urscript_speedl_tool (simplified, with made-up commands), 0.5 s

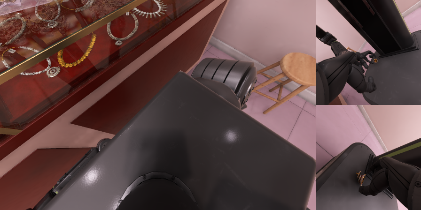R 142 777 0, -16 97 -20, 65 -5 -76, 28, tips 12 11 104, 12 67 105, 5 37 63, -8 34 56, -18 33 50. L -95 658 -13, 29 96 0, -96 29 0, 15, tips 14 -20 90, 14 -59 92, 6 -37 62, -8 -34 55, -18 -33 50. Head -49 69. Camera 1056, 0 93 36, 100 0 0

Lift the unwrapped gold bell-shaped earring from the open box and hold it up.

right: speedl(in_tool([-0.001, 0.000, 0.018, 0.00, 0.00, 0.00]), a=5)
right: rq_move(169)
right: set_thumb([0.000, 0.000, 0.000])
right: set_index([0.000, 0.000, 0.000])
right: set_middle([0.000, 0.000, 0.000])
right: set_ring([0.000, 0.000, 0.000])
right: set_little([0.000, 0.000, 0.000])
left: speedl(in_tool([0.000, 0.000, 0.000, 0.00, 0.00, 0.00]), a=5)
left: rq_move(206)
left: set_thumb([0.000, 0.000, 0.000])
left: set_index([0.000, 0.000, 0.000])
left: set_middle([0.000, 0.000, 0.000])
left: set_ring([0.000, 0.000, 0.000])
left: set_little([0.000, 0.000, 0.000])
set_head([0.00, 0.00])
